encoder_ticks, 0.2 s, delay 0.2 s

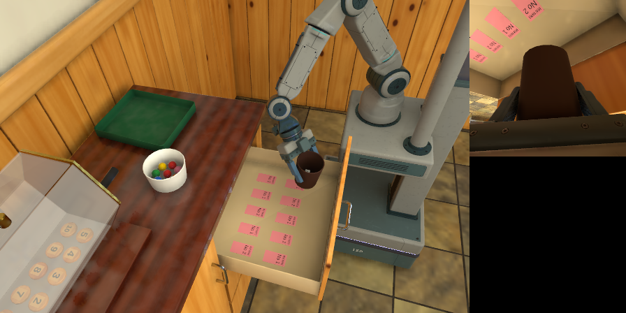R joints -32 27 19 115 36 52 -123, 249 401 182, -51 30 -80, -53 -84 2, 78. Torso joints 358. Camera 174 1133 1034, 27 -63 -73, -94 -32 -8
1682,2361,2263,3355,2456,2637,643,78,358

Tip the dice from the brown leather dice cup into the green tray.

1720,2272,2239,3271,2487,2731,812,68,358
